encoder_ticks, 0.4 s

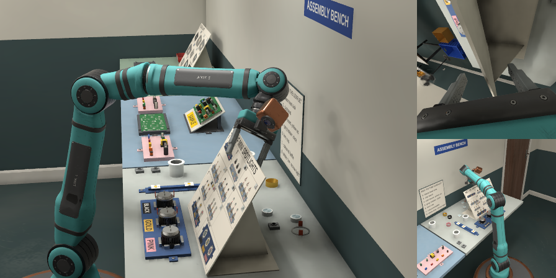R joints 27 7 82 -36 105 55, 553 -391 246, -48 -40 -78, 86 -6 -50, 83. Base. Camera 118 -1952 858, 20 92 -33, 98 -21 -1
2352,2131,2984,1633,3238,2679,83,0,0,2048

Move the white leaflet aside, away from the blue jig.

2352,2129,2985,1635,3236,2681,9,0,0,2048
